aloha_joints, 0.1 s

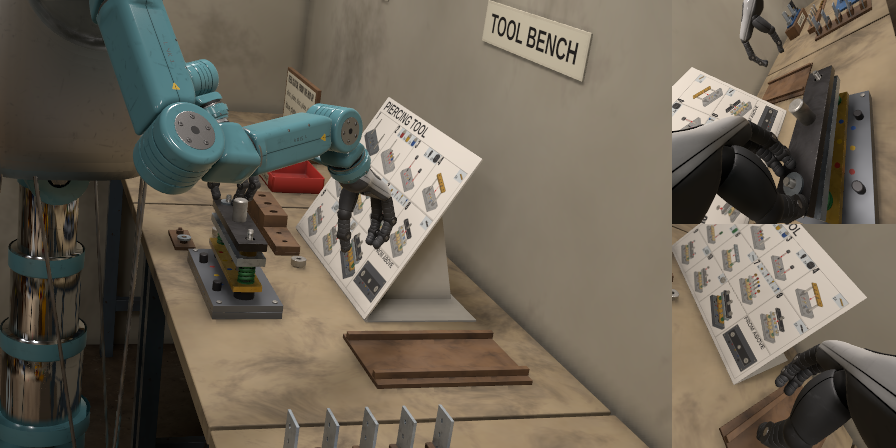R joints 2 48 -12 111 41 -59 10, 420 -327 994, 0 0 -100, 97 26 0, 44, tips 15 18 125, 24 77 125, 7 77 125. L joints 23 26 -61 114 25 -64 12, 325 7 964, 0 -1 -100, -58 82 -1, 31, tips 15 -22 124, 24 -67 125, 6 -69 125. Torso joints 489. Base. Camera -370 -1679 1520, 46 83 -31, 89 -44 12
[0.407, 0.451, -1.065, 1.987, 0.429, -1.110, 0.211, 0.33, 0.015, -0.022, 0.124, 0.024, -0.067, 0.125, 0.006, -0.069, 0.125, 0.033, 0.837, -0.218, 1.931, 0.711, -1.026, 0.176, 0.46, 0.015, 0.018, 0.125, 0.024, 0.077, 0.125, 0.007, 0.077, 0.125, 0.489, 0.000, 0.000, 0.000]

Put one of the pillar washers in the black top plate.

[0.410, 0.451, -1.063, 1.995, 0.432, -1.118, 0.213, 0.32, 0.016, -0.023, 0.124, 0.024, -0.067, 0.125, 0.006, -0.069, 0.125, 0.032, 0.837, -0.218, 1.931, 0.711, -1.026, 0.176, 0.47, 0.016, 0.017, 0.125, 0.023, 0.077, 0.125, 0.007, 0.077, 0.125, 0.489, 0.000, 0.000, 0.000]
